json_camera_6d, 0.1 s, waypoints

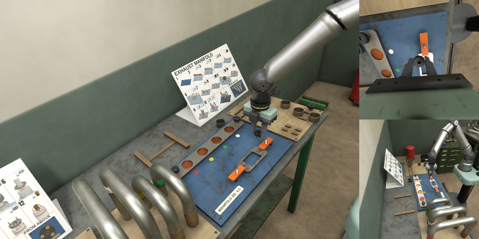R 309 49 860, 16 79 59, 64 36 -67, 31. Base. Camera 675, -16 -80 -58
{"arm": {"position": [0.309, 0.049, 0.860], "rotation": [0.748, -0.487, 0.450, 0.643, 0.364, -0.674], "gripper": 0.031}, "base": [0.000, 0.000, 0.000]}

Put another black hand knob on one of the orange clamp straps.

{"arm": {"position": [0.282, 0.069, 0.835], "rotation": [0.499, -0.578, 0.646, 0.851, 0.187, -0.490], "gripper": 0.000}, "base": [0.000, 0.000, 0.000]}
